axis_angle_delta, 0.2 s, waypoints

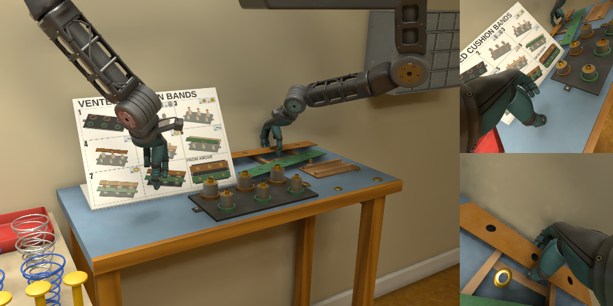R 469 -133 29, 2 -1 -100, 98 17 2, 54, tips 15 10 125, 24 80 126, 6 79 126, -10 40 61. L 110 332 110, -1 -1 -100, -94 34 0, 51, tips 15 -14 125, 24 -80 125, 7 -80 125, -10 -40 66. Base. Camera -888 511 500, 89 -32 -31, -34 -94 0

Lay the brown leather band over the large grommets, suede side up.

right position: 0.3 0.1 2.3; rotation: 0.28 -0.57 0.77 0.1; gripper: 3.9; thumb: 0.0 0.5 0.0; index: 0.0 -0.1 0.0; middle: 0.0 0.0 0.0; ring: 0.0 0.0 0.0
left position: 0.1 0.0 0.0; gripper: 5.1; thumb: 0.0 0.1 0.0; index: 0.0 0.0 0.0; middle: 0.0 0.0 0.0; ring: 0.0 0.0 -0.1
base: 0.0 0.0 0.0
